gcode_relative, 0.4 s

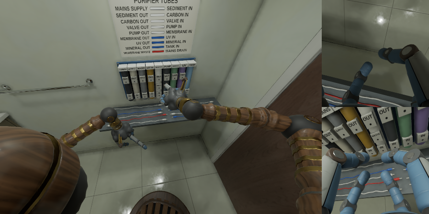R 660 122 1171, 78 51 -37, -9 -49 -87, 40, tips 0 -30 179, 30 0 179, 0 30 179, -30 0 179. L 421 338 887, 5 -16 -99, -97 21 -9, 24, tips 0 22 179, 146 0 157, 0 -22 179, -146 0 158. Base. Head 15 44. Camera 115 24 1586, 69 19 -70, 26 -97 0

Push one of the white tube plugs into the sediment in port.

T1 G91 G1 X-17.3 Y46.2 Z-6.5 A0.0 B0.0 C0.0 S40.2
T2 G91 G1 X47.3 Y93.2 Z38.7 A3.1 B-2.8 C10.1 S24.8
